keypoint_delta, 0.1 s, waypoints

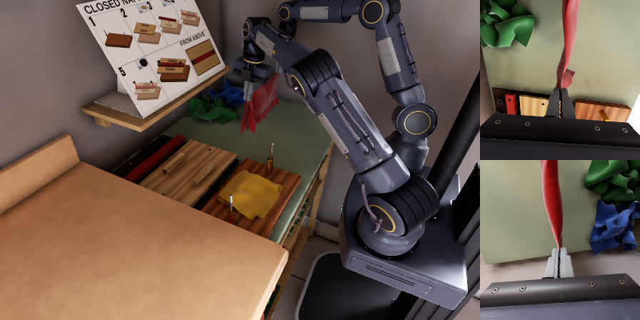R 163 489 1228, -8 99 10, -88 -12 46, 2. L 33 488 984, -10 99 5, 88 11 -47, 2. Base. Camera 680, 1 61 79, 100 -1 0

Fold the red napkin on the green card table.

R485514483495499502503501498 L484514482497499503505500499 B500500500
